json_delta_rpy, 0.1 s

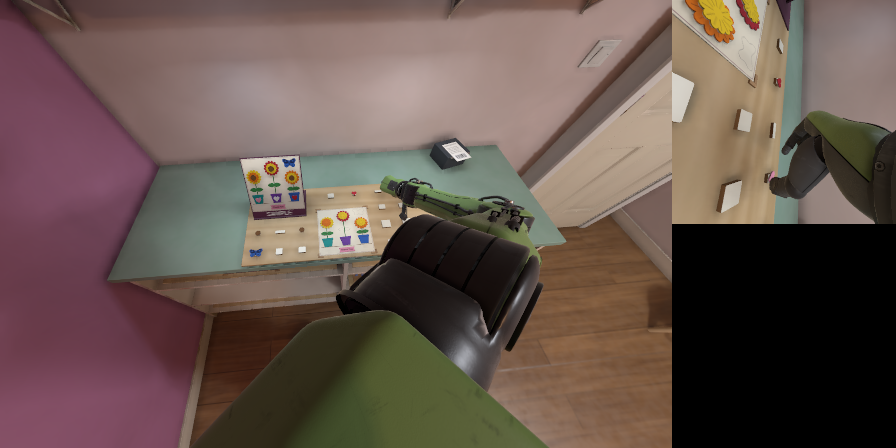R 353 -659 52, 8 -67 -73, 99 15 -3, 24, tips 15 20 124, 15 74 126, 7 44 74, -10 41 66. Base. Head -46 57. Camera 98 -51 756, 37 -39 -84, -72 -69 0

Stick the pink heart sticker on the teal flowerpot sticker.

{"arm": {"position": {"x": 0.1, "y": -9.2, "z": -4.4}, "rotation": {"roll": -0.4, "pitch": -1.1, "yaw": -0.5}}}
